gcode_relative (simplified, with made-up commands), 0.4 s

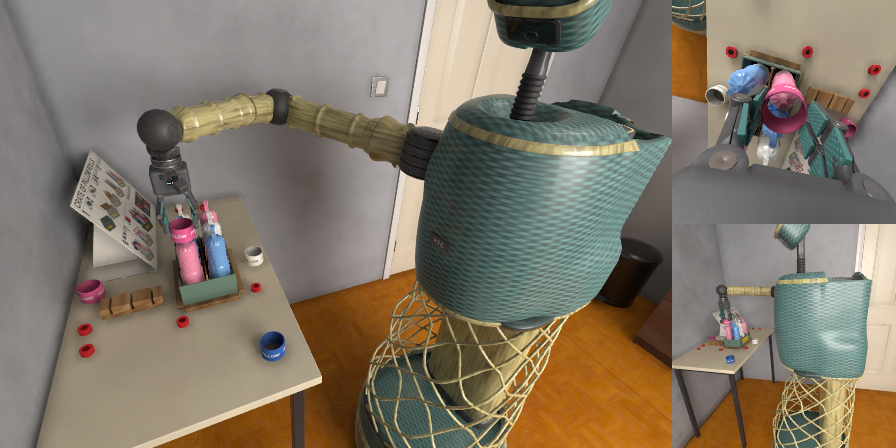R 699 -393 258, 0 0 -100, 99 -11 0, 55. Base. Camera 743 433 737, -44 -72 -54, -87 49 5

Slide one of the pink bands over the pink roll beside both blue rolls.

G91 G1 X-0.2 Y-0.9 Z-43.1 A0.0 B0.0 C0.0 S48.4
